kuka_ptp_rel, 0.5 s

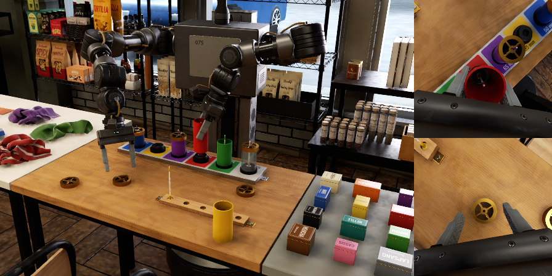R joints 97 15 -111 70 -52 8 105, 689 -105 59, 26 26 -93, 70 -71 0, 73. L joints 108 27 -108 125 -53 -7 127, 471 76 120, 21 -37 -91, -87 -50 0, 51. Torso joints 656. Base. Camera 1736 603 669, -86 -34 -38, -37 93 1

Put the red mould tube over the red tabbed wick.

R: PTP_REL {A1 -2.43, A2 -0.31, A3 -0.29, A4 -1.08, A5 1.45, A6 -1.30, A7 -0.96}
L: PTP_REL {A1 -2.03, A2 0.01, A3 -0.65, A4 -0.32, A5 0.46, A6 -1.97, A7 -1.21}
L: GRIP(45.7)
